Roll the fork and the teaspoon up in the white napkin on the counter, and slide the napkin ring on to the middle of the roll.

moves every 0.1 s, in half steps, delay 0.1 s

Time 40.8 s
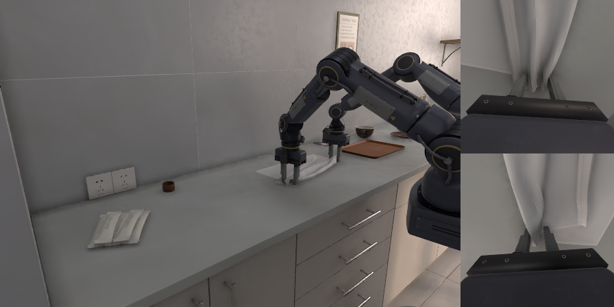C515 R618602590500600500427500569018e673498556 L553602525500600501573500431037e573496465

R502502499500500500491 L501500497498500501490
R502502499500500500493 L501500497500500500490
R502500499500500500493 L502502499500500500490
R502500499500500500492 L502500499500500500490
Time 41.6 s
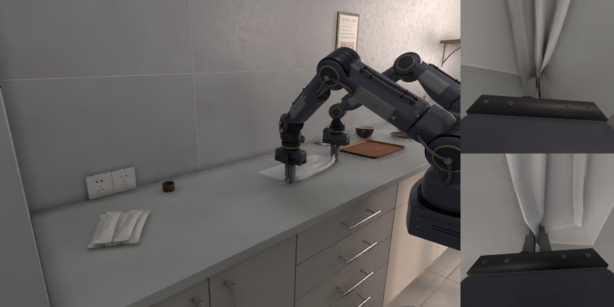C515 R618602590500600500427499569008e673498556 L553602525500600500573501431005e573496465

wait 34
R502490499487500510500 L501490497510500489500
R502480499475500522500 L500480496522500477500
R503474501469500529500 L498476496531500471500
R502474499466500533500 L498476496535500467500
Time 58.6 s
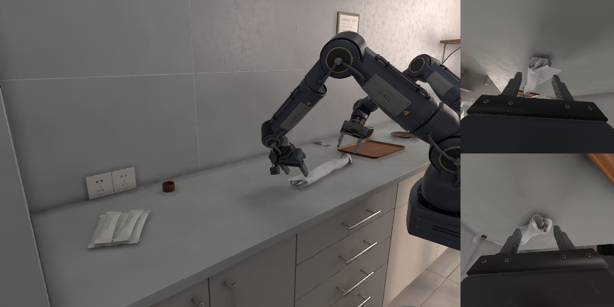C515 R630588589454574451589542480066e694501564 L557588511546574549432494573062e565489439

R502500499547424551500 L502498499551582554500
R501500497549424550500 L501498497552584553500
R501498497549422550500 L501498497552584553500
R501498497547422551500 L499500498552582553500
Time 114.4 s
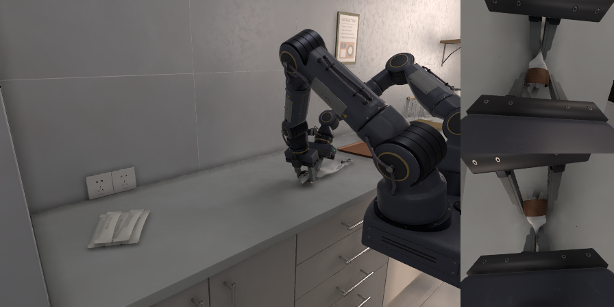C515 R576597530466587464428500569005e657499541 L567597521525593527572500431045e546485451

L498498496497500503500
R500498500
hold
hold
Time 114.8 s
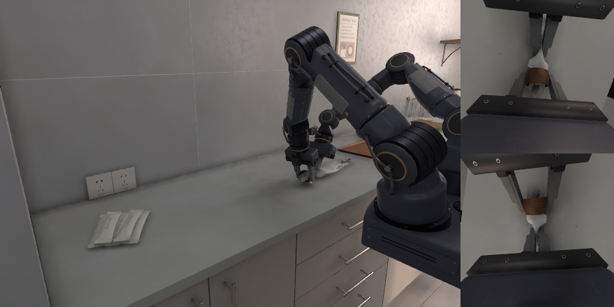C515 R576597530466587464428500569005e657499541 L567596521524594525572500431045e548485452

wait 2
R501498497500500500540
R501498497500500500540
R501498497500500500540
R502498499500500500540
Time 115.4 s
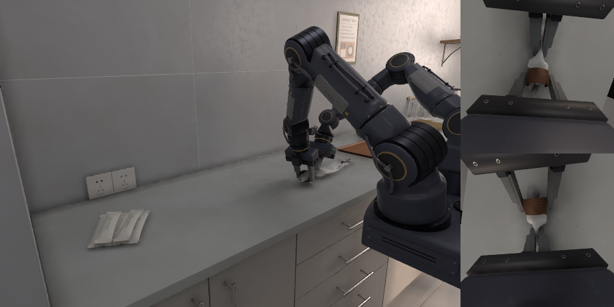C515 R576597530466587464428500569005e657499541 L567596521524594525572500431045e548485452

R502498499500500500540
R500500500500500500540
R499500498500500500535
hold
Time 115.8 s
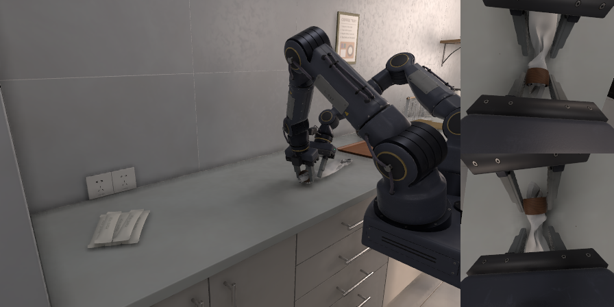C515 R576597530466587464428501569045e657499541 L567597521524594525572500431045e548485452

hold
hold
hold
hold
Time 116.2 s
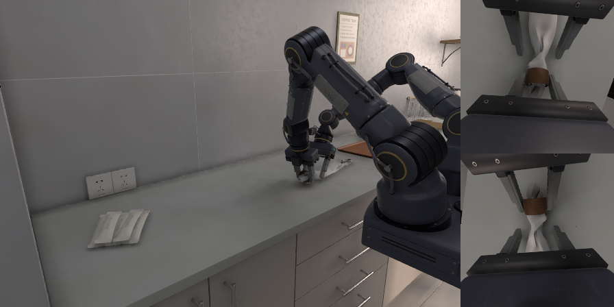C515 R576597530466587464428501569064e657499541 L567596521524594525572500431045e548485452

hold
R497506493
R490512487
R487516482
R488514483
R493508490
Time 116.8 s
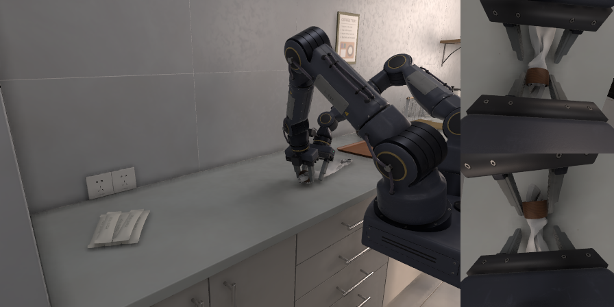C515 R573600527466587463428501569064e654500541 L567596521524594525572500431045e548485452

hold
R499498498
R501498497501500502460
R501498497501500502460
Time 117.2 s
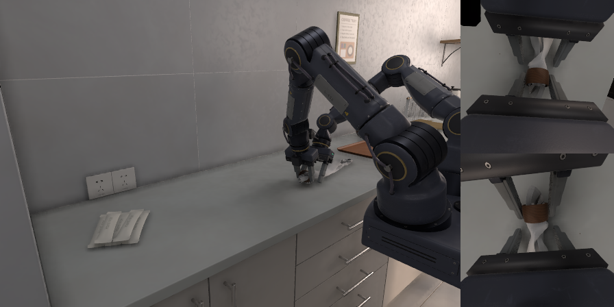C515 R573601527466587464428500569064e654501541 L567596521524594525572500431045e548485452

R502498499500500500460
R500498500500500500460
R499500498500500500460
R501500497500500500490
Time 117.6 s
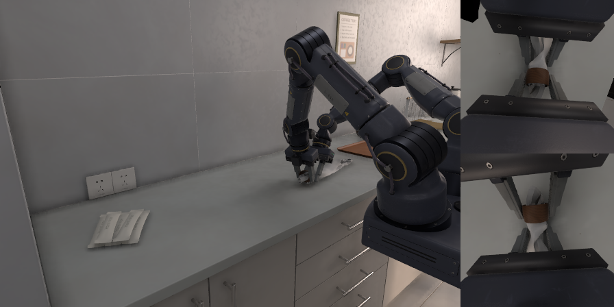C515 R573600527465586464428500569023e654501541 L567596521524594525572500431045e548485452

R501498497500500500492
R502498499502500499495
hold
R501494497500500500500 L501500497
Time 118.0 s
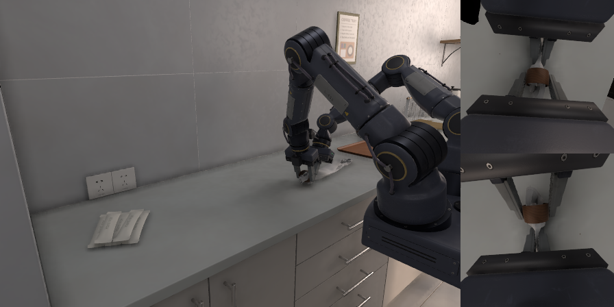C515 R573601527466587464428500569005e654500541 L567596521524594525572500431045e548485452

R501490497 L501502497
R500486500 L502502499
R499486498 L502502499
R499490498
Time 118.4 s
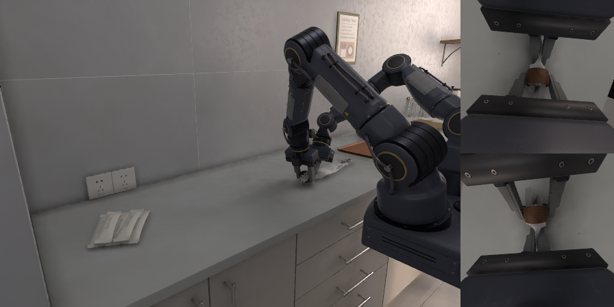C515 R573599527466587464428500569005e654499540 L567597521524594526572500431045e547485452

L501502497
hold
hold
hold
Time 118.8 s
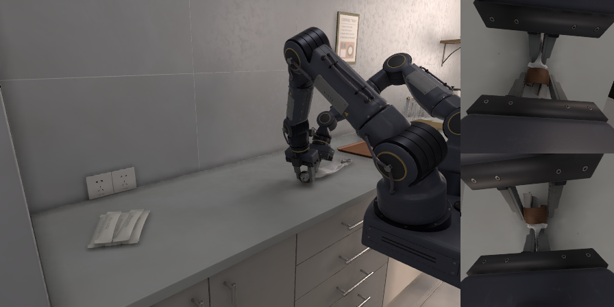C515 R573598527466587464428500569005e654499540 L567597521524594525572500431045e547485452

R501496497 L498496496506500495500
L497494493514500487500
R501494497 L493494490519500483500
L492494488518500481500
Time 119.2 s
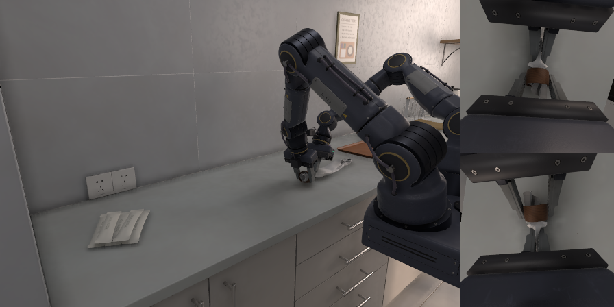C515 R573597527465587464428500569005e655499540 L566596520532588534572500431045e540487447

R502496499 L491492491517500484500
R502496499 L493494490517500484500
R500494500 L494494492519500483500
L494494492519500483500
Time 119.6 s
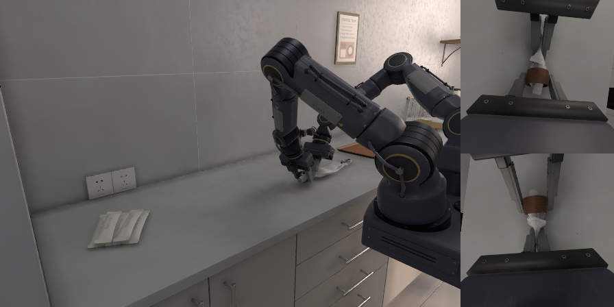C515 R573597527466587464428500569005e655498540 L565596518541581543572500431045e529495437

R499496498 L494494492519500483500
R501496497 L494494492517500484500
hold
hold
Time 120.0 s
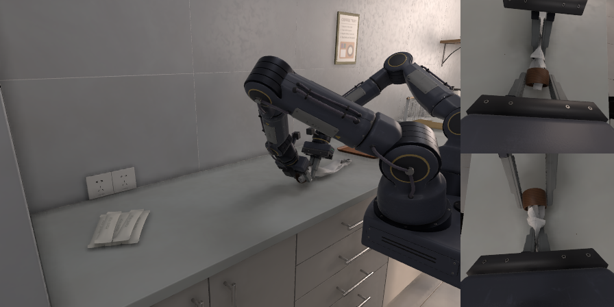C515 R572596527466587464428500569005e655498540 L563595517549571551573500431045e520504428

hold
hold
R502498499
L502498499502500499500
L506498504
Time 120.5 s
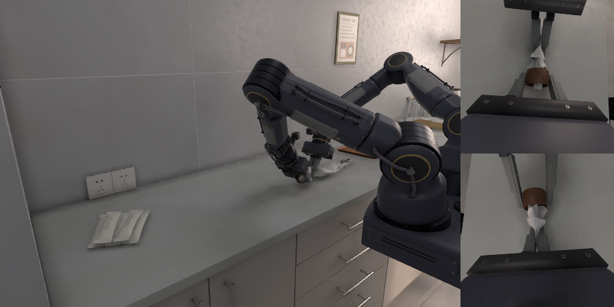C515 R573596527466587464428500569005e655498540 L564595517549571551572500431045e520504427

L512500508
L514502507
L513504501
L514506496
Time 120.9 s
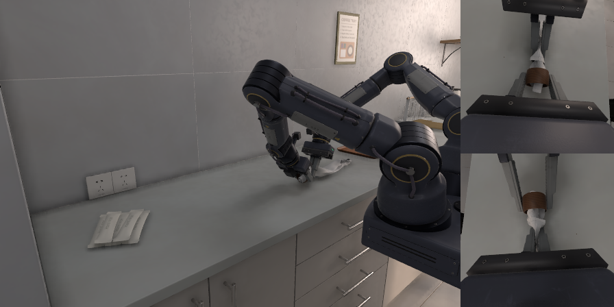C515 R573596527466587464428500569005e655498540 L565595518549570552572500431045e520504429

L513506494
L512504497505502496500
L510500502510500489500
L508498507514500487500
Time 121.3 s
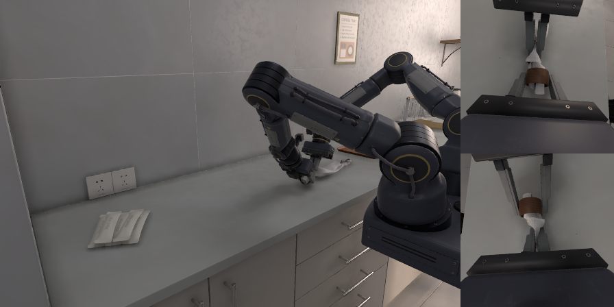C515 R573596527466587464428500569005e655498540 L568596518551568553572500430045e518509428

L506496508514500487500
L504496505509500491500
hold
hold
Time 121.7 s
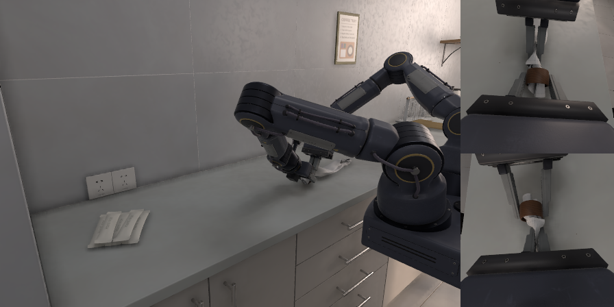C515 R573596527466587464428500569005e655498540 L569596519555560558572500431045e514516424

hold
hold
hold
R502498499494500505500
R502498499490500511500 L503500501
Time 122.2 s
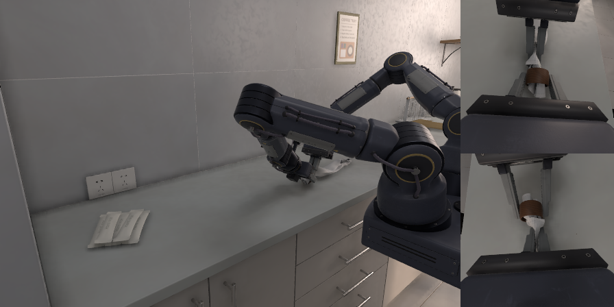C515 R573596527465586463428500569005e656499540 L569596519555560558572500431045e514516424

R502500499487500515500 L505498502
R501500497487500515500 L505498502
R501498497484500514500 L503498501
R502498499486500513500 L503498503
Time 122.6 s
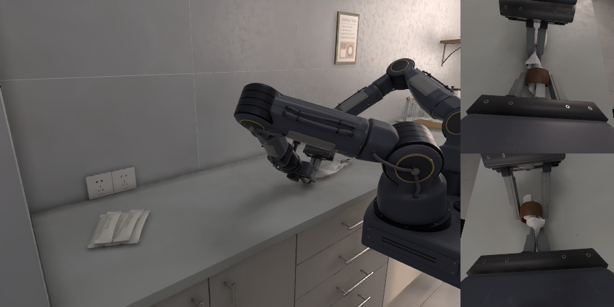C515 R573596527457578455428500569005e662506545 L569596520555560558572500431045e514516425

R502498499 L506498504
R502498499497500503500 L508496507
L503492507
L499488507
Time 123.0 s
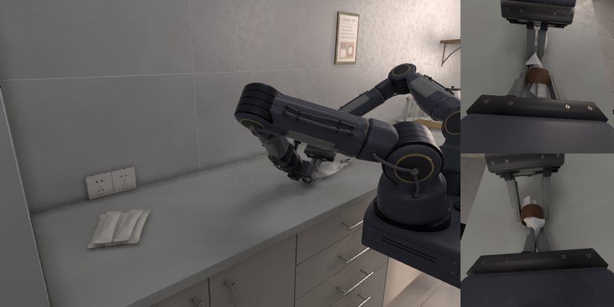C515 R573596527454574452428500569005e664508547 L570595521555560558572500431045e515516427

L495486504
L495486504
L499490503
L500494500
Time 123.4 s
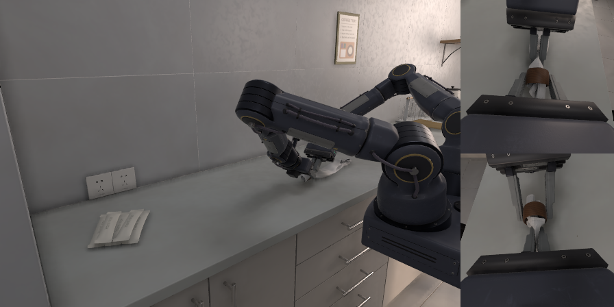C515 R573596527454574452428500569005e664508547 L569593522555560558572500431045e515514427

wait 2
L502498499
hold
R501500497502500499500 L502498499499500503500
R501500497503500497500 L502496499495500504500
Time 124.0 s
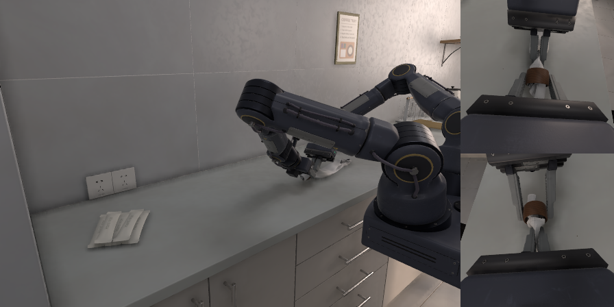C515 R573596527454575452428500569005e664508547 L569593522555561558572500431045e516514427

R501498497505500496500 L502494499493500508500
R500498500506500495500 L503496501491500509500
R502500499506500495500 L503496501492500510500
R501500497505500496500 L503498501491500509500
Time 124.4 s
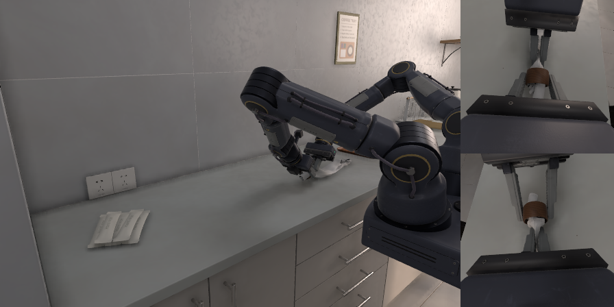C515 R573596527457578455428500569005e662505545 L569593523551567554572500431045e520506431

R501498497505500496500 L504496500491500509500
R499498498506500495500 L503496501491500509500
R501500497507500492500 L503502501494500507500
R501502497509500491500 L503508501500500500500
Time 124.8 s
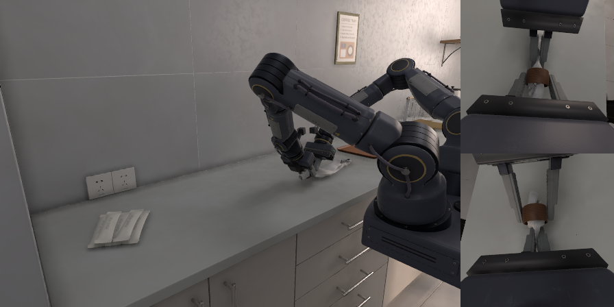C515 R573596527460581458428500569005e659502543 L570593523547574549572500431045e525500436

R499504498511500491500 L501514502506500495500
R499506498511500491500 L500516500506500495500
R499508498507500492500 L502518499
R501512497 L502518499502500499500
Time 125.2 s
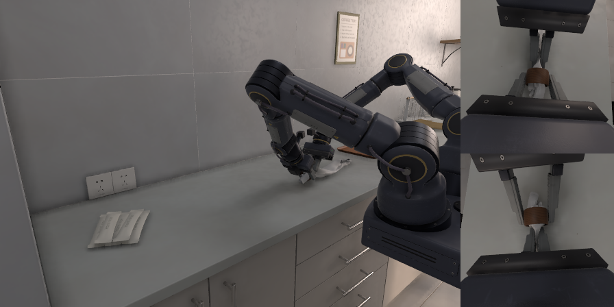C515 R573598527465586464428500569005e655499540 L570596523549571551572500431045e522505435

R502512499 L502514499
R502506499
hold
hold
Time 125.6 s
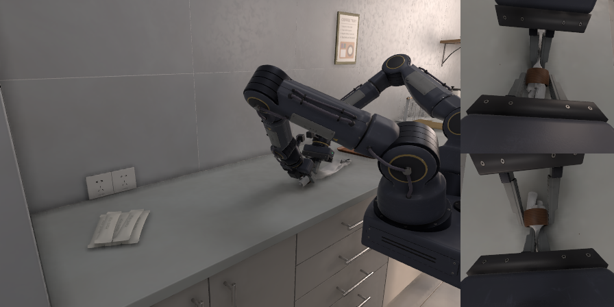C515 R573600527466587464428500569005e654500541 L570598523549570551572500431045e521507436

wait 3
R502498499500500500540
R502500499500500500540
R500500500500500500540
R499498498500500500540
R501498497500500500540
R501498497501500502534
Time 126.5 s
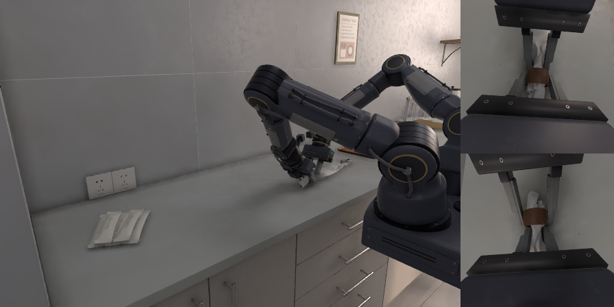C515 R573600527466587464428501569039e654500541 L570598523549570551572501431045e521507436

R502498499
hold
hold
hold
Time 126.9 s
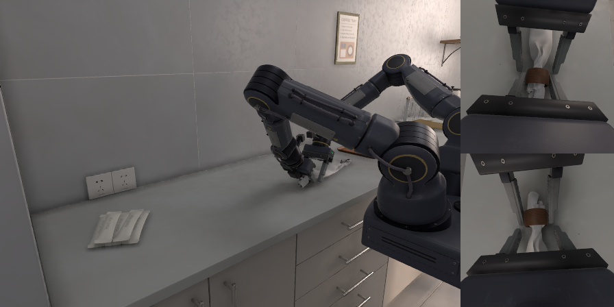C515 R573599527465587464428500569066e654500541 L570598523549570551572500431045e521507436

R503500501
R514502511
R523504522
R528502527
R525502526
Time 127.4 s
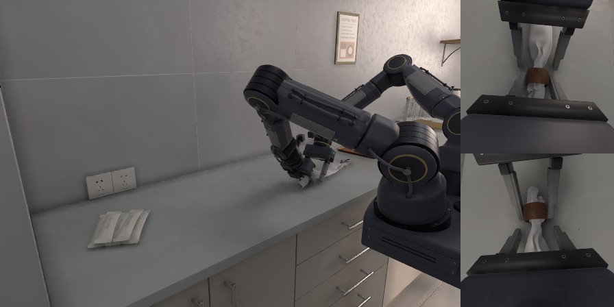C515 R576600530465587464428500569066e658501542 L570598523549570551572500431045e521507436

R515502515
hold
hold
R503498497499500498460
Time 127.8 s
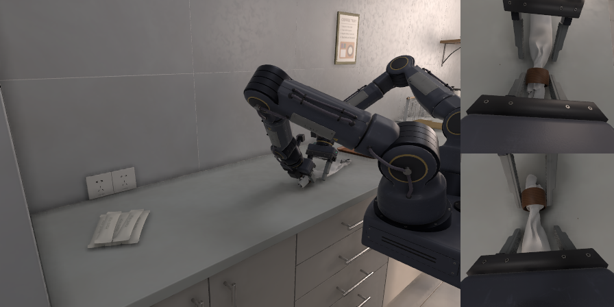C515 R578601533465586464428500569066e659501543 L570598523549570551572500431045e521507436

R504498498500500500460
R502498499500500500460
hold
R499500498500500500460
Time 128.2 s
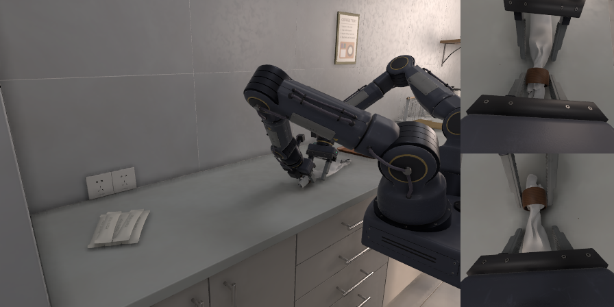C515 R578600533466587464428500569045e659501542 L570598523549570551572500431045e521507436

R500500500500500500462
R502498499
hold
hold
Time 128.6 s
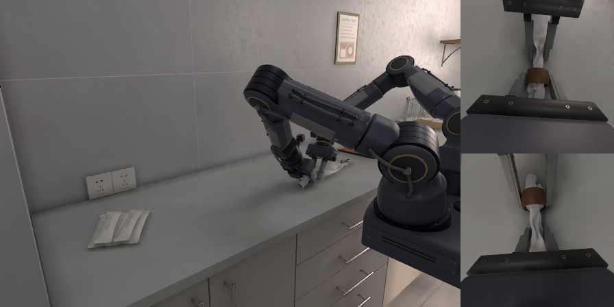C515 R578601533466587464428500569015e659501543 L570598523549570551572500431045e521507436

hold
hold
R501496497
R501492497 L503500501
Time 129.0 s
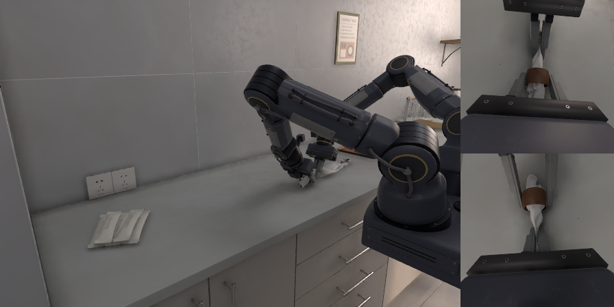C515 R578600533466587464428500569005e659501542 L570598523549570551572500431045e521507436

L508498507
L515498513
L518498516
L521500517
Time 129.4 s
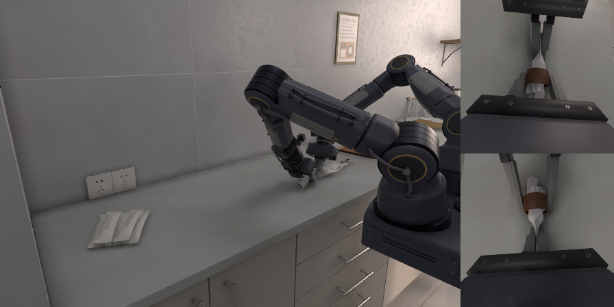C515 R578600533466587464428500569005e659500542 L572598525549570551572500431045e522507439

L519498518
L518498516
L511498510
L505498502
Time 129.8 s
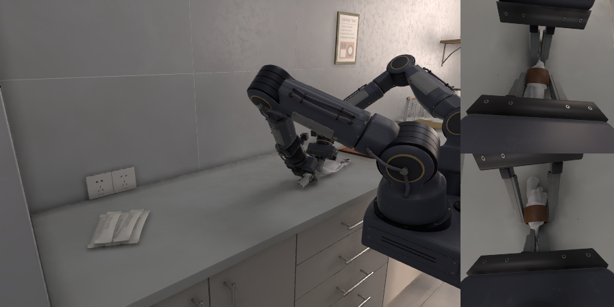C515 R578600533466587464428500569005e659500542 L575598529549571551572500431045e524507443

hold
hold
L502498499
hold
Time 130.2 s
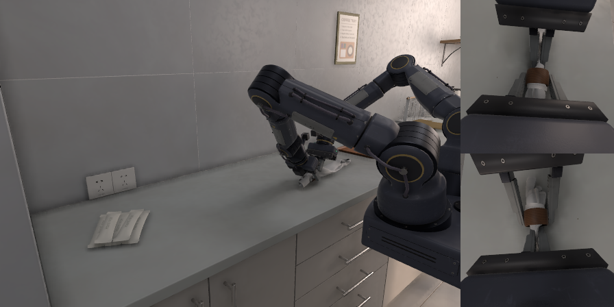C515 R578600533466587464428500569005e659500542 L575598529549570551572500431045e524507443

hold
hold
hold
hold
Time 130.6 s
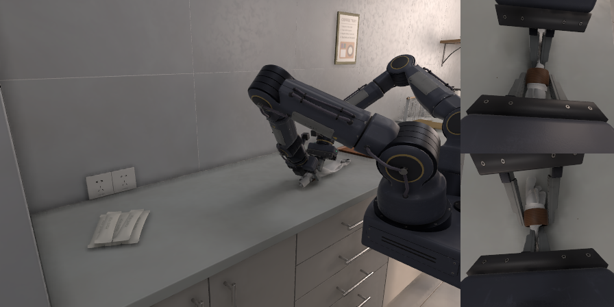C515 R578600533466587464428500569005e659500542 L575598529549571551572500431045e524507443

hold
hold
hold
hold
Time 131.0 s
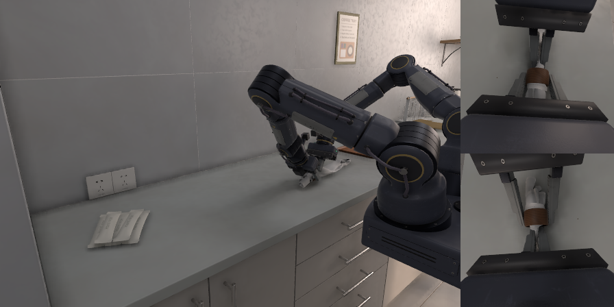C515 R578600533466587464428500569005e659500542 L575598529549570551572500431045e524507443

R502498499500500500540 L501498497500500500513
R502498499500500500540
R500498500500500500540
R499500498502500499540
